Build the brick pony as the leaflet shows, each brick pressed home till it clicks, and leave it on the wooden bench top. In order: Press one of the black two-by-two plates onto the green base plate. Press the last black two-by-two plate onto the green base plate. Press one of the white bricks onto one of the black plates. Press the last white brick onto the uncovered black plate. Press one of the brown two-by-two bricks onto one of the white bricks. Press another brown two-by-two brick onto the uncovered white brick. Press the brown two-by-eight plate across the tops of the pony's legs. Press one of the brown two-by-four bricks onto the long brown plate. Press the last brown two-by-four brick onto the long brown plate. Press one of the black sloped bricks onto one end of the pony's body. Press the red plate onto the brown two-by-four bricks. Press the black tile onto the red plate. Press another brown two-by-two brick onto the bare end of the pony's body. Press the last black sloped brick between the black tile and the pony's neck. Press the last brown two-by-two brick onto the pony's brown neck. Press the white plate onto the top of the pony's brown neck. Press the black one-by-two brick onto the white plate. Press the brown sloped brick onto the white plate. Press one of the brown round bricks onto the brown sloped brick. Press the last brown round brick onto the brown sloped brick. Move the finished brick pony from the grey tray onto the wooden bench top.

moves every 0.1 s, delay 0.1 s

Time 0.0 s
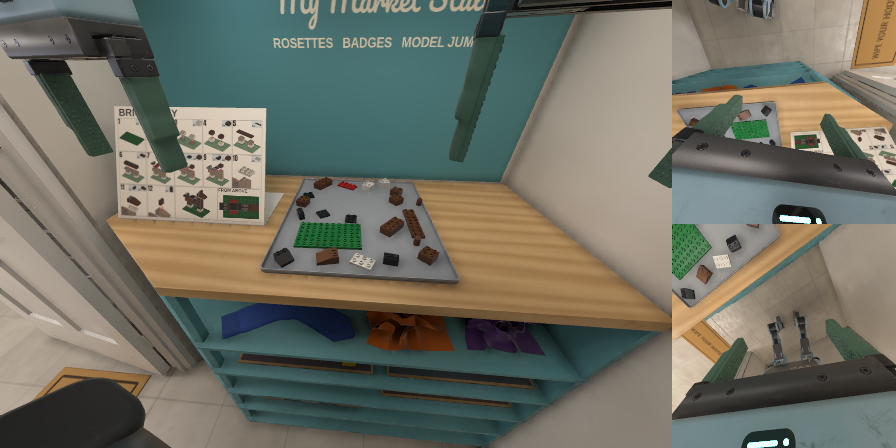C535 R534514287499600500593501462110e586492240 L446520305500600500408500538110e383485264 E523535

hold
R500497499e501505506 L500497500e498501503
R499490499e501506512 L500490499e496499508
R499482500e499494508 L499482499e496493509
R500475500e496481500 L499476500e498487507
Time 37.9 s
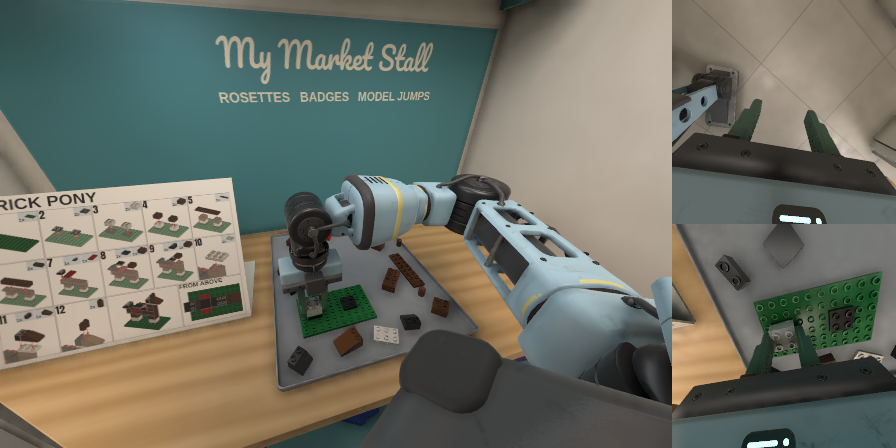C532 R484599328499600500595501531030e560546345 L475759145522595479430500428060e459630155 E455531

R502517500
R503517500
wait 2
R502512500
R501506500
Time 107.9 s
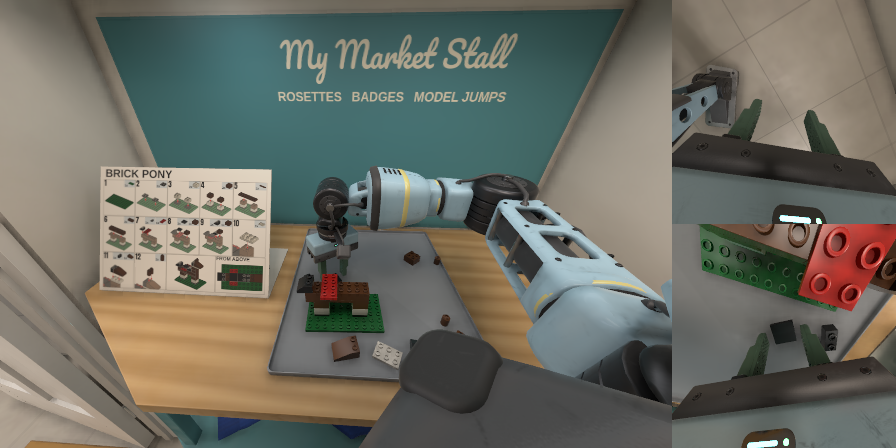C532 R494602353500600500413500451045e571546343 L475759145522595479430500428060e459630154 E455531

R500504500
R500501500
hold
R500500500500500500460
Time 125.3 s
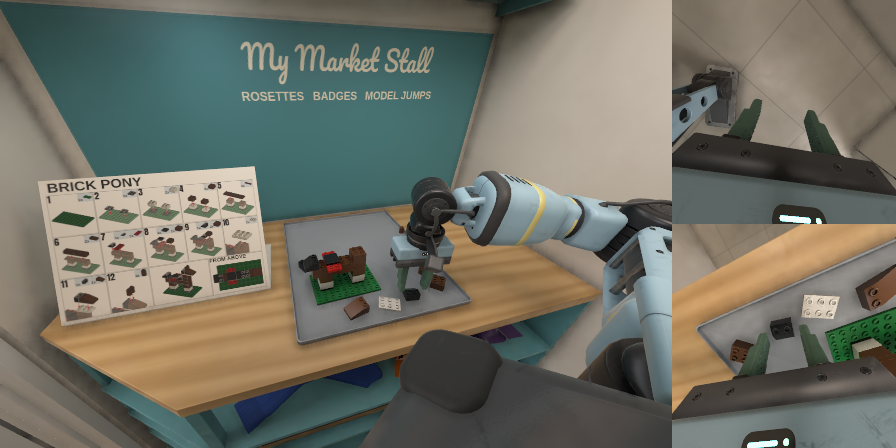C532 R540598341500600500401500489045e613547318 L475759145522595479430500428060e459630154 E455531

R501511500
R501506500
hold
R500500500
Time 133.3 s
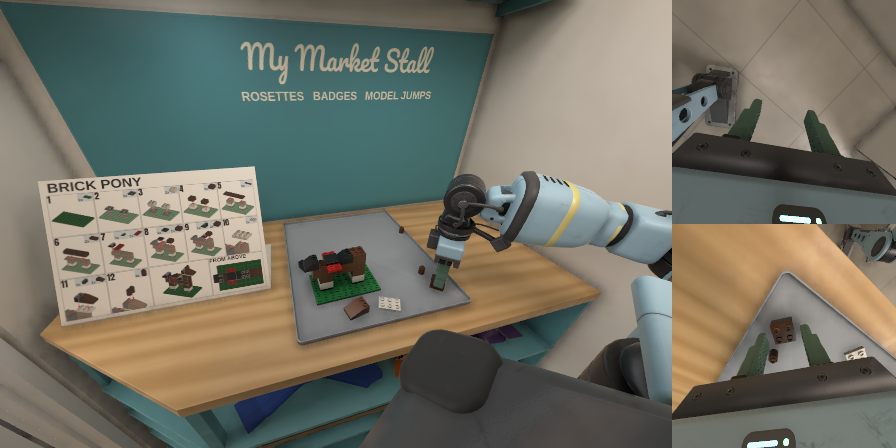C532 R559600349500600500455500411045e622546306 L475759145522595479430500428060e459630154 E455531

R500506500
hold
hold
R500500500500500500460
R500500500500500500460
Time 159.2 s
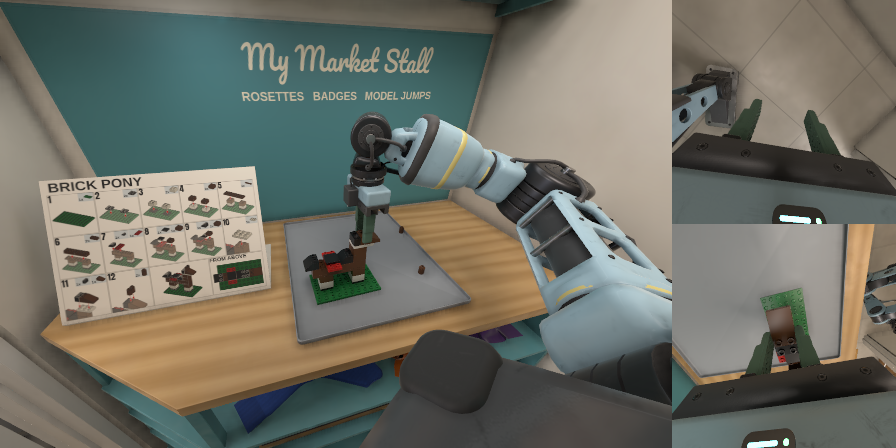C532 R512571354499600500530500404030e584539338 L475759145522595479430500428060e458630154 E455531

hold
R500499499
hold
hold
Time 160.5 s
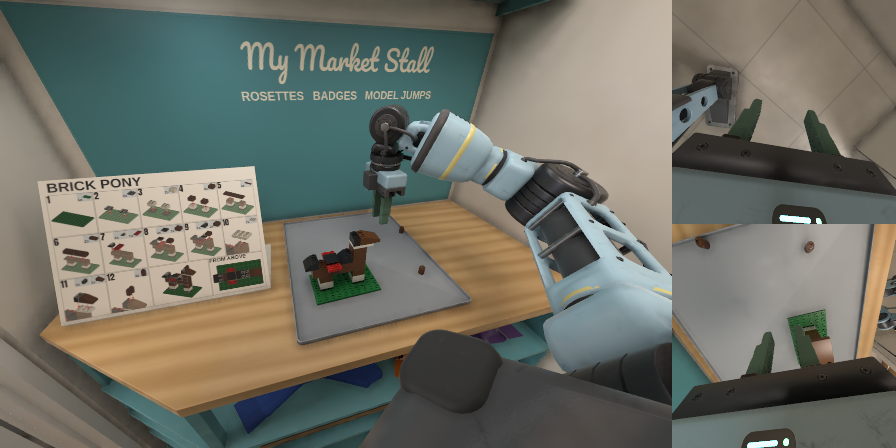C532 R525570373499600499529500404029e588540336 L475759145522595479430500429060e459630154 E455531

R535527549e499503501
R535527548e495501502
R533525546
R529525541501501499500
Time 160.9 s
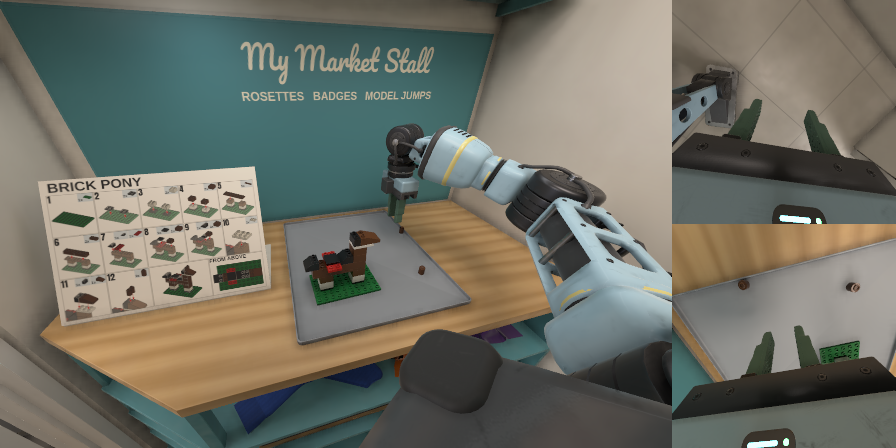C532 R540582394500600499528499404029e588542336 L475759145522595479430500428060e459630155 E455531

R523524532
R516523523
R509518513
R503513505
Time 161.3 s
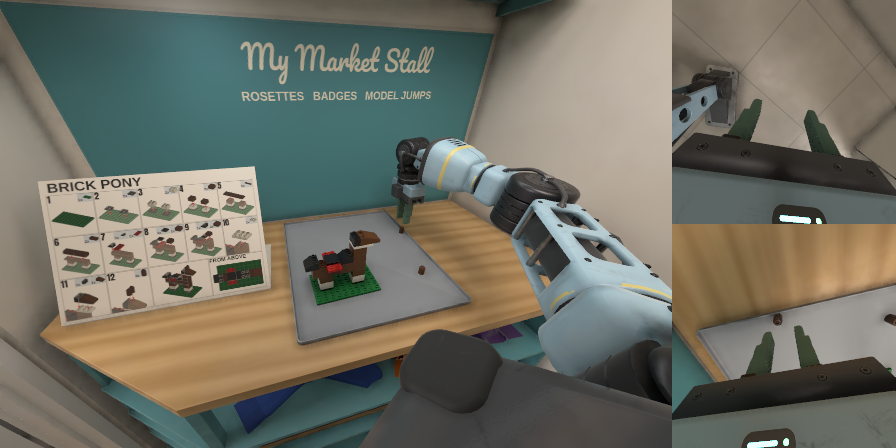C532 R550592409500600499527499404029e582544339 L475759145522595479430500428060e459630154 E455531

hold
R500502500
hold
hold
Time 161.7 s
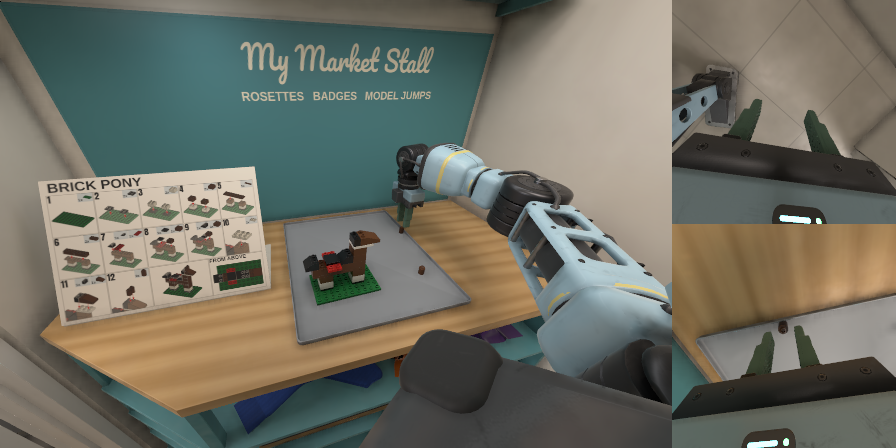C532 R551595410500600500527500404029e581545339 L475759145522595479430500428060e459630155 E455531

hold
R500508501
R500516501
R500516501
R499510500
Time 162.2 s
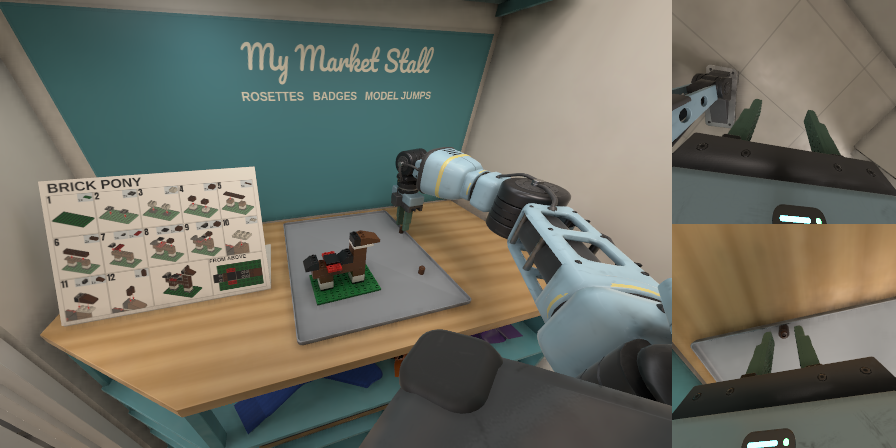C532 R551600410500600500527500404029e581546339 L475759145522595479430500428060e459630154 E455531

R499504500
hold
hold
R500500500500500500471
hold
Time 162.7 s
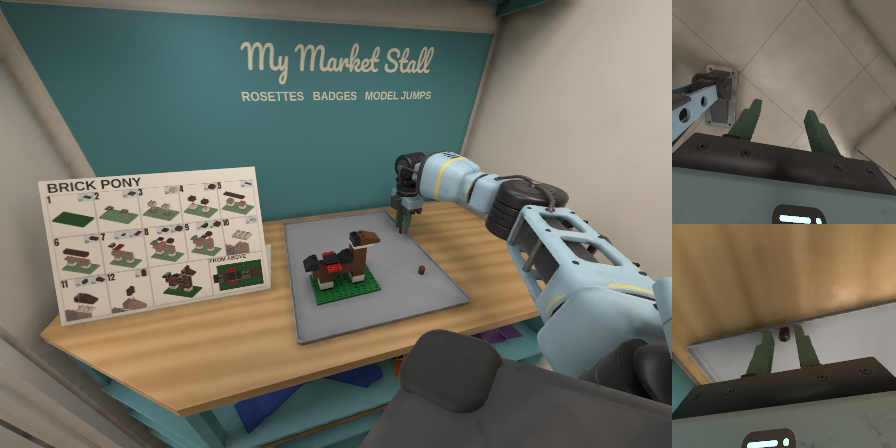C532 R550601410500600500527500404029e581547340 L475759145522595479430500428060e459630155 E455531

hold
hold
hold
hold
R498491497
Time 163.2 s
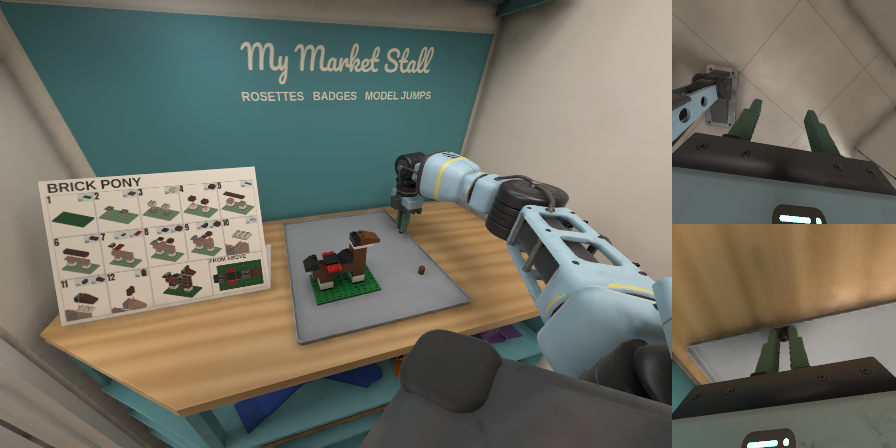C532 R550601410500600500527500404014e581547340 L475759145522595479430500428060e459630155 E455531

R494480492
R485472480
R475470468
R469469460500499501500
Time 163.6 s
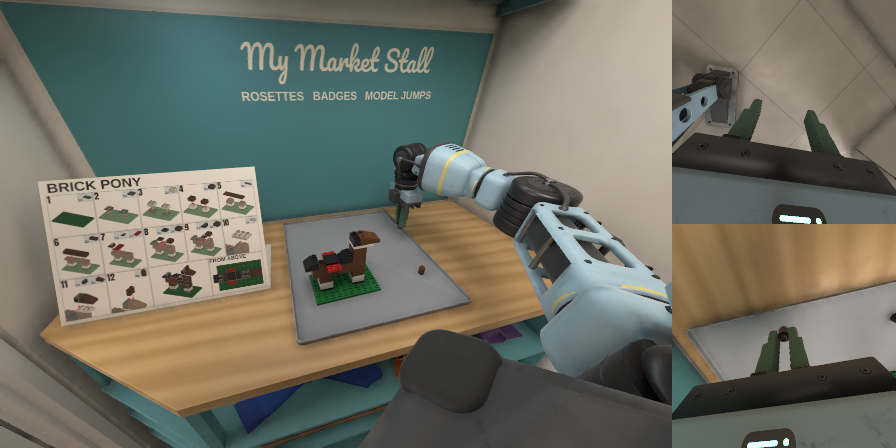C532 R546593404500600500527500404014e584545338 L475759145522595479430500428060e459630154 E455531

R466468456
R465468454e504491496
R464468454
R464468454499499500500
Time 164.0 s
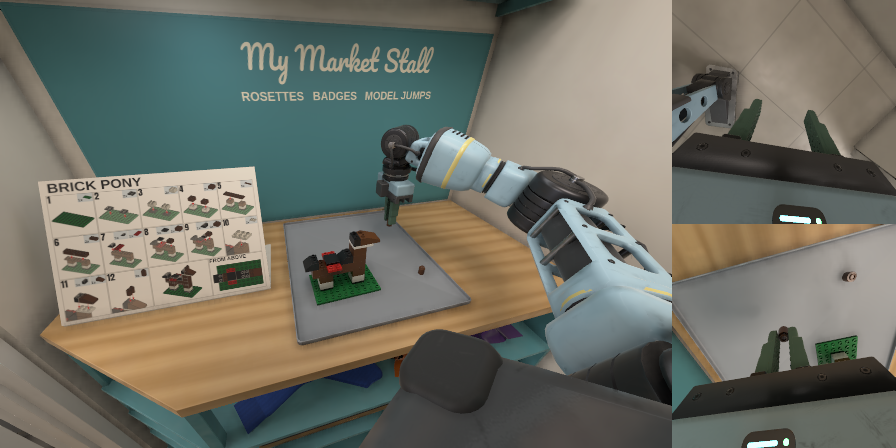C532 R532579385500600501528501404014e589543336 L475759145522595479430500429060e459630155 E455531

R464468454
R466470456499499501500
R469473459
R473481466e486488504
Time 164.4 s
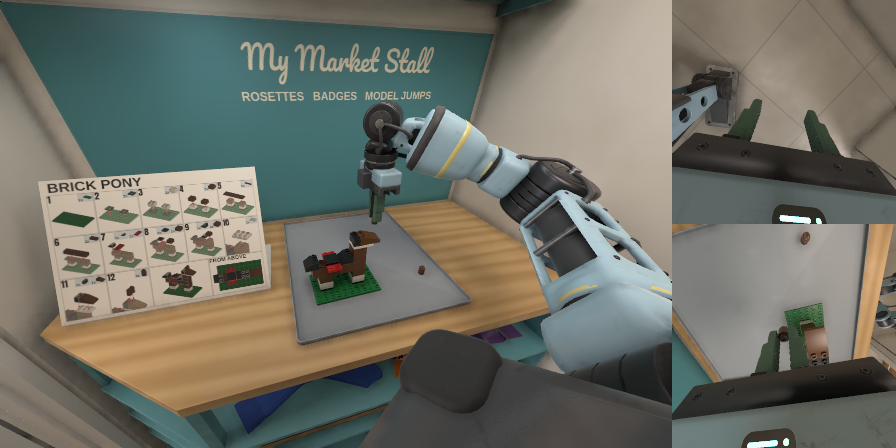C532 R518566366499600500529501404014e585539337 L475759145522595479430500429060e459630155 E455531

R478491473
R487500483
R494506492499499500500
R498506498
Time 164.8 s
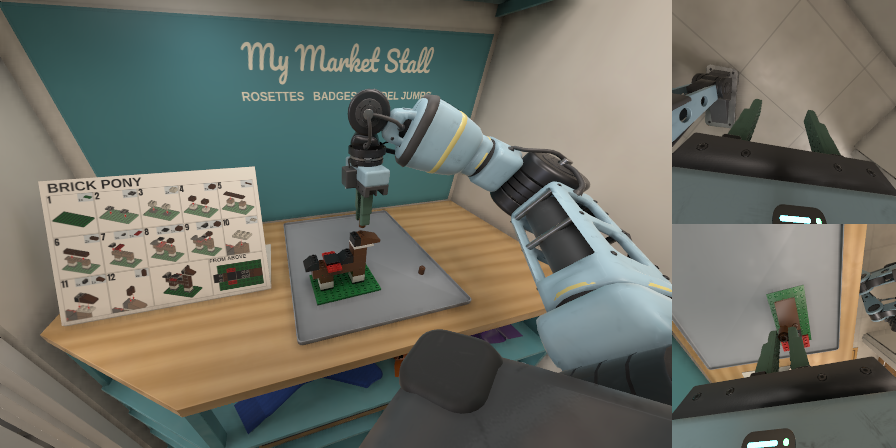C532 R510563356500600500529500404014e581536339 L475759145522595479430500428060e459630155 E455531

hold
hold
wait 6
R500502500
R500504500
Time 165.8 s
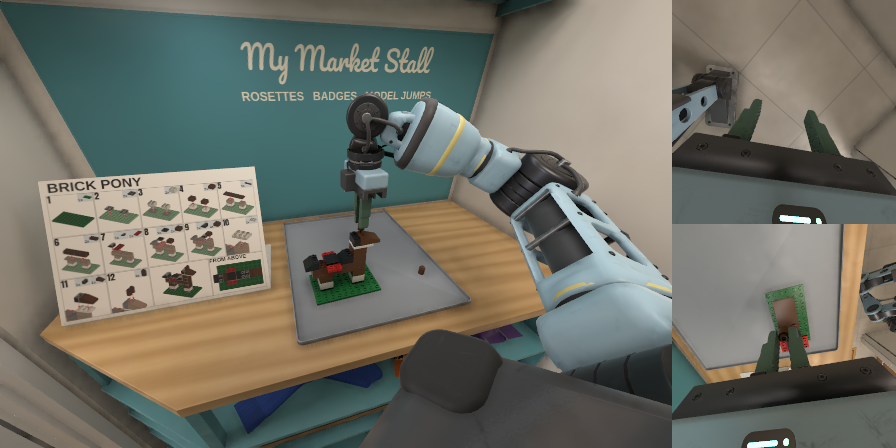C532 R510564356500600499530499405014e580536339 L475759145522595479430500428060e459630154 E455531

R500504500
R500504500
R500505500
R500506500
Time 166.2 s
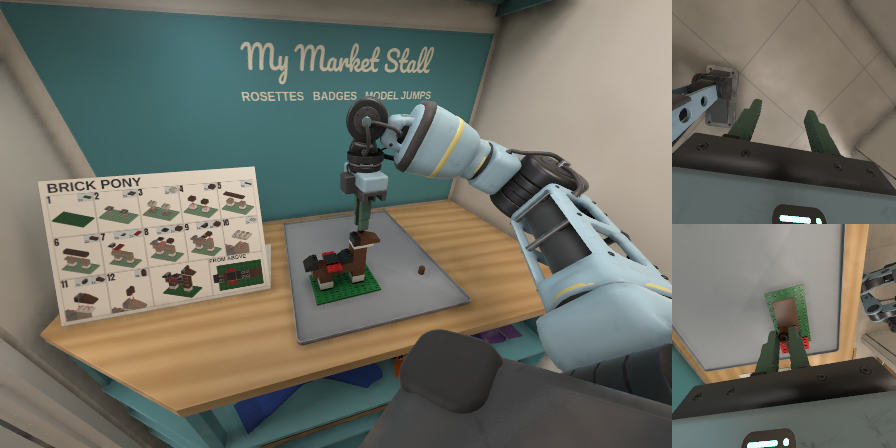C532 R510565356500600499530499405014e581537339 L475759145522595479430500428060e459630154 E455531

R500508500
R501510500
hold
R500510500
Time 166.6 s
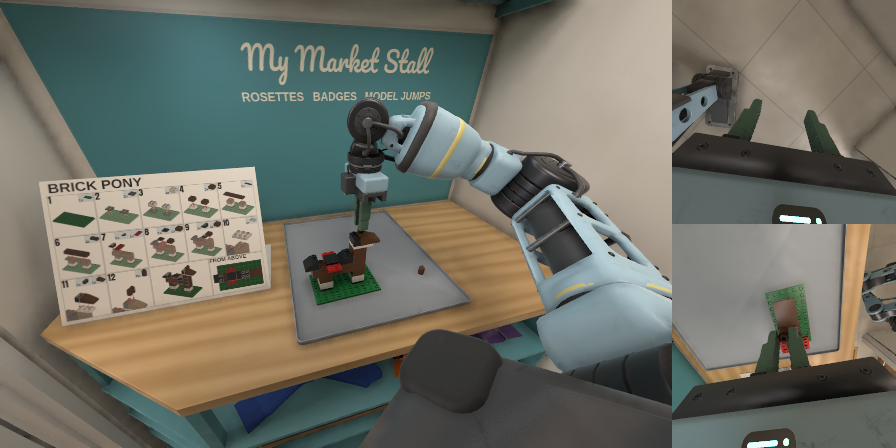C532 R510565356499600500530500404014e581537339 L475759145522595479430500428060e459630155 E455531

hold
hold
R500508501
R500509501
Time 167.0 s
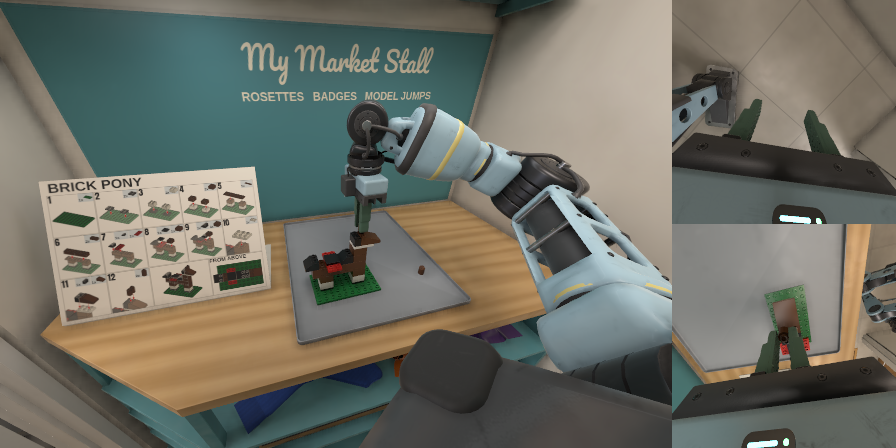C532 R510566356500600500530500405014e581537339 L475759145522595479430500428060e459630155 E455531

R500510501499500499500
R501512501
hold
hold
R500506501
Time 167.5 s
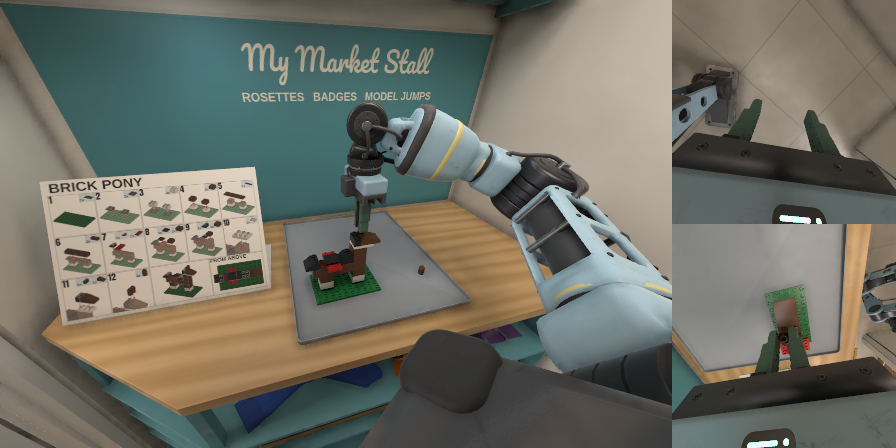C532 R510567356500600500530500405014e581537339 L475759145522595479430500429060e459630155 E455531

R500501500500500500510
R500500500500500500508
hold
hold
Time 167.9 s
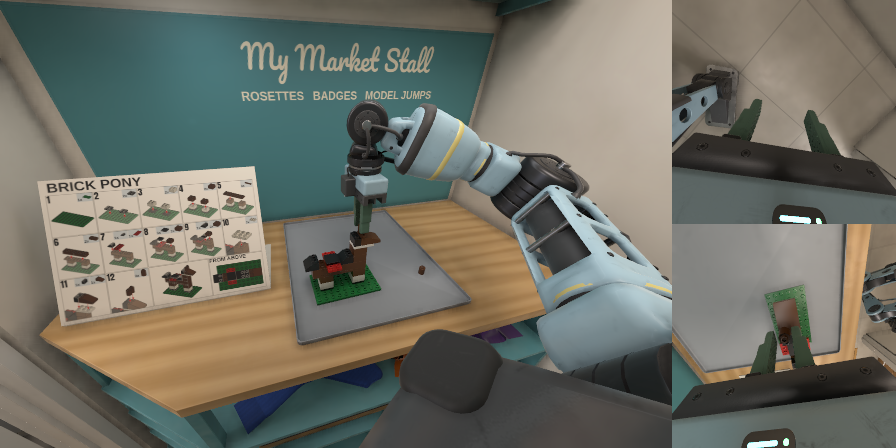C532 R510566356500600499530499404022e581537339 L475759145522595479430500428060e459630154 E455531

hold
hold
R500489500
R503480500500503500500
R516483502500515500500
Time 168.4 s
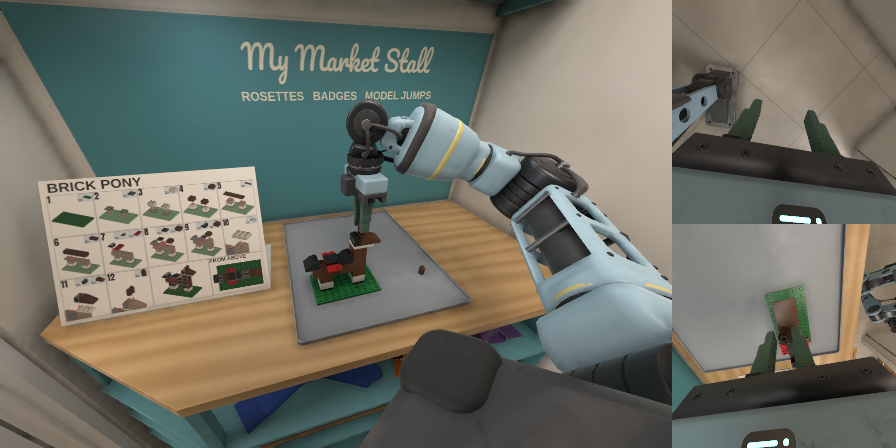C532 R510565355500600499530499405022e581537339 L475759145522595479430500428060e459630154 E455531

R531495504500528500507
R543516505501536500500
R547535505501541500500
R548544505500543500500
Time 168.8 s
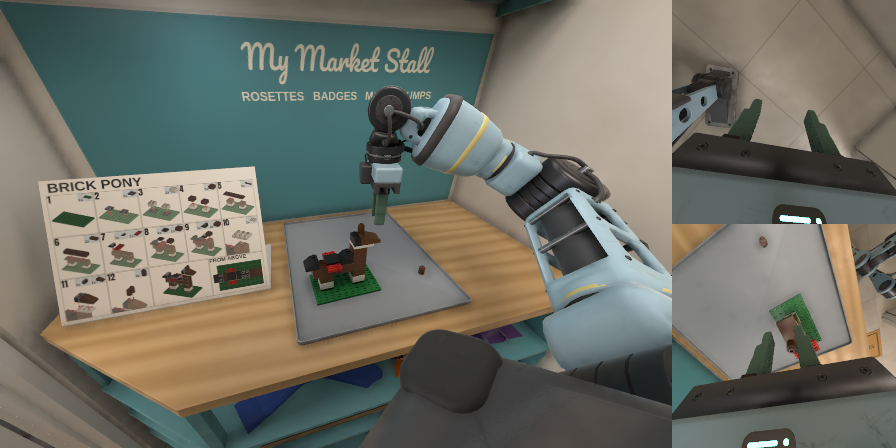C532 R522563357500600500495500400029e589539335 L475759145522595479430500428060e459630155 E455531

R548544505500542500500
R546542505500540499500
R542539504501537499500
R534533503501530500500e523511477
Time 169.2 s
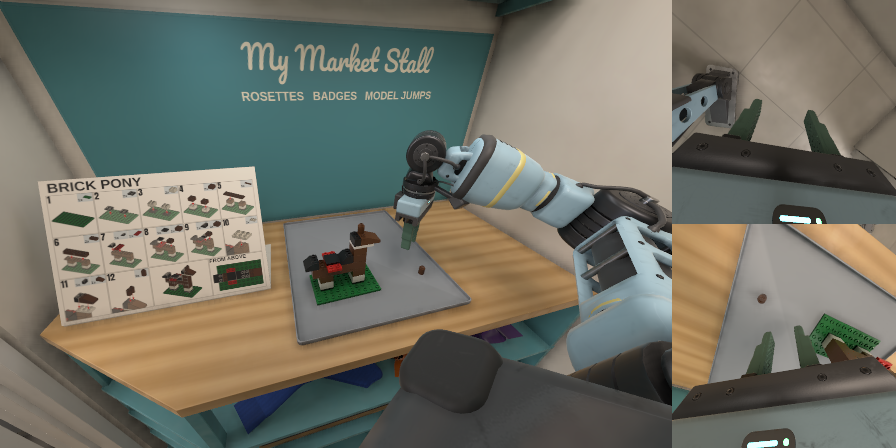C532 R542582359500600499437499422029e607547324 L475759145522595479430500428060e459630154 E455531

R525526503500522500500e516510483 Le499500499
R514519502500513500500
R505513501
R501507500
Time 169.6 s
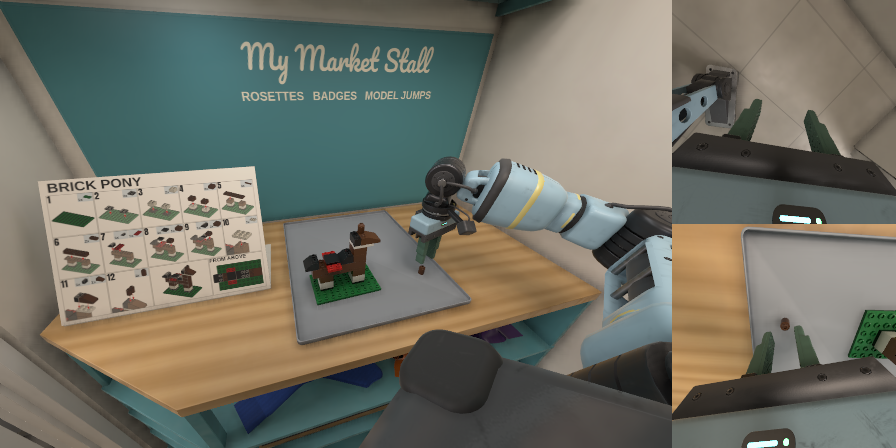C532 R553594361499600500414499449029e615550316 L475759145522595479430500429060e459630154 E455531

R500502500500500500500
hold
hold
hold
R498510499
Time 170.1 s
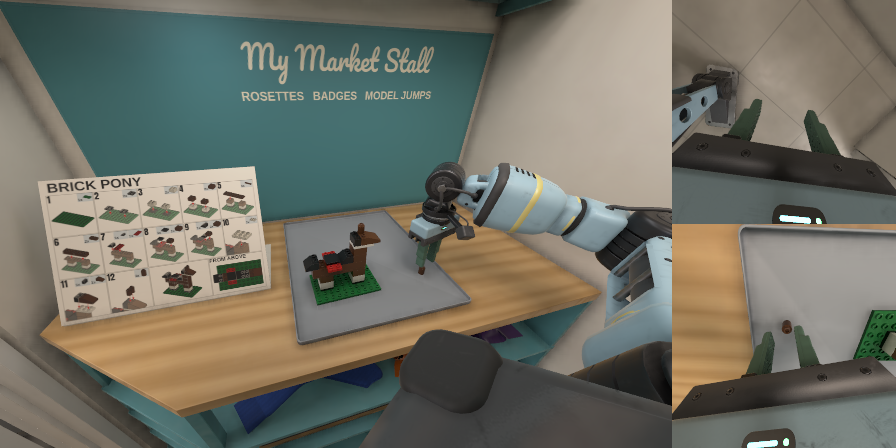C532 R553596361500600500414500450029e615550316 L475759145522595479430500428060e459630154 E455531

R496519499
R497518499
R499512500
R500506500
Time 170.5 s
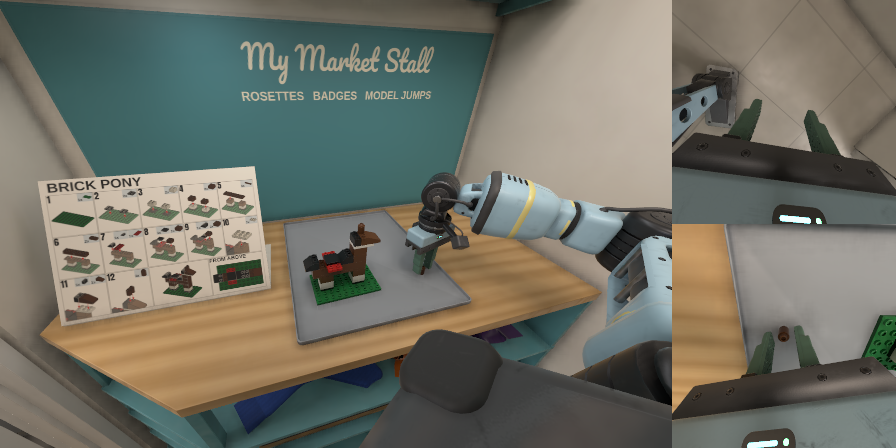C532 R552602361500600500414500450029e615550316 L475759145522595479430500428060e459630154 E455531

R500502500
hold
R500500500500500500471
hold
hold
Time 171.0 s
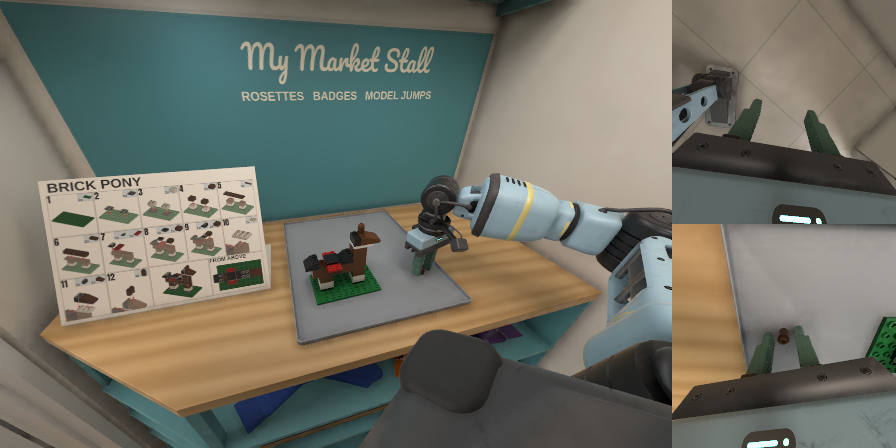C532 R552603361500600500414500450022e615550316 L475759145522595479430500428060e459630154 E455531

hold
hold
hold
R498489499
R494478498500501500500
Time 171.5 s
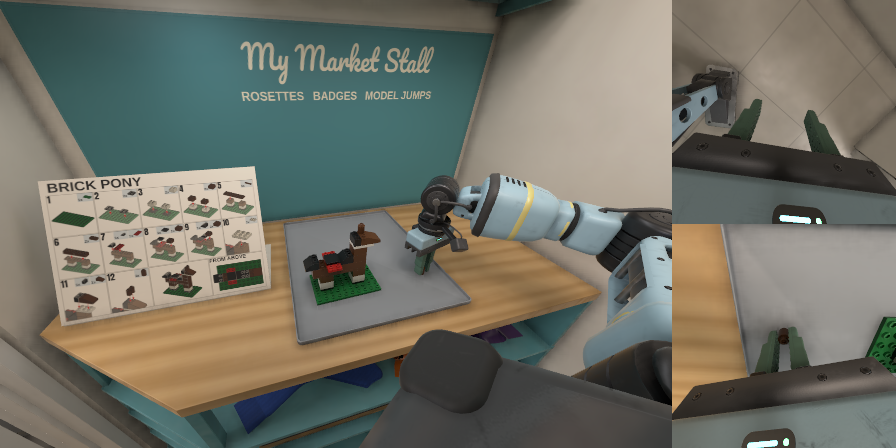C532 R552603360500600500414500450014e615550316 L475759145522595479430500428060e459630154 E455531

R481467496500503500500
R468459494500505500500
R459454492500506500500
R456452490500507500500
